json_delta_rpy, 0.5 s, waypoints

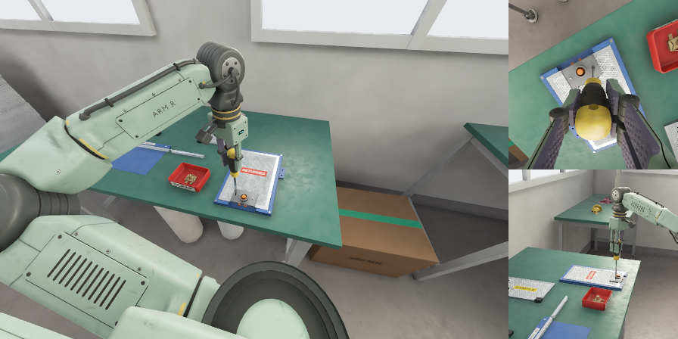R 564 160 186, 0 0 -100, 47 88 0, 31. Base. Head 13 47. Camera 233 18 530, 67 16 -73, 23 -97 0

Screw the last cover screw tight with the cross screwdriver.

{"arm": {"position": {"x": 1.0, "y": 0.6, "z": 0.0}, "rotation": {"roll": 0.0, "pitch": 0.0, "yaw": 6.0}, "grip": 0.18}, "base": {"forward": -0.1, "left": 0.0, "turn_left": 0.0}}
